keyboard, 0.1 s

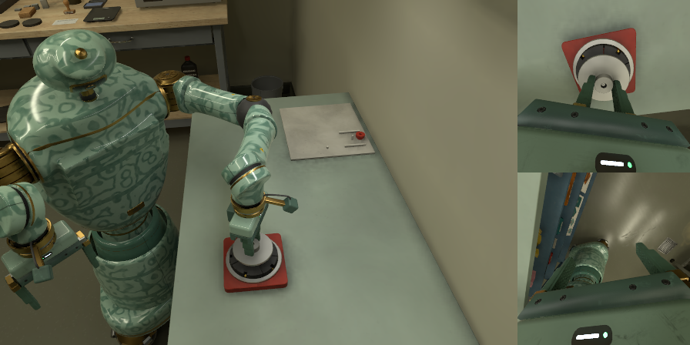R -404 617 385, 0 100 0, -68 0 -73, 110. L -42 666 500, 0 100 0, -32 0 -95, 31. Base. Camera 748, -3 67 74, 100 4 0

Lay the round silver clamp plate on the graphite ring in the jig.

L> f5 x6
